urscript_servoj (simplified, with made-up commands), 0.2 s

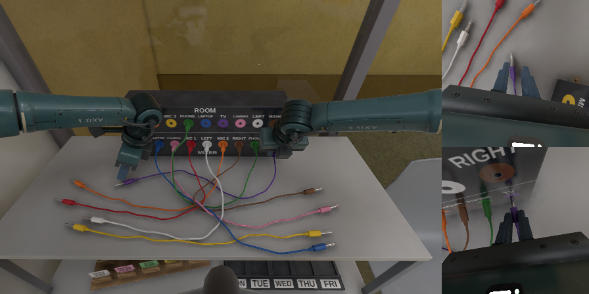R joints 99 34 -116 97 -115 58 -105, 571 -152 862, 49 -1 -87, 0 -100 1, 13. L joints 95 31 -114 85 -98 94 -31, 504 265 850, -5 48 -88, 99 10 -1, 23. Torso joints 345. Base. Head 0 41. Camera 113 0 1281, 75 0 -66, 0 -100 0
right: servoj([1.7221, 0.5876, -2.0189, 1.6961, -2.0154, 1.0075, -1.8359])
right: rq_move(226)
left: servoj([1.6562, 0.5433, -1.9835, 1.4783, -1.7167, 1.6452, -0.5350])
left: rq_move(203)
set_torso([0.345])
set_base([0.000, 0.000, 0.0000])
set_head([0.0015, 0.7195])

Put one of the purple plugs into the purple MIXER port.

right: servoj([1.7201, 0.5830, -2.0172, 1.6813, -2.0071, 1.0032, -1.8482])
right: rq_move(255)
set_base([0.000, 0.000, 0.0001])
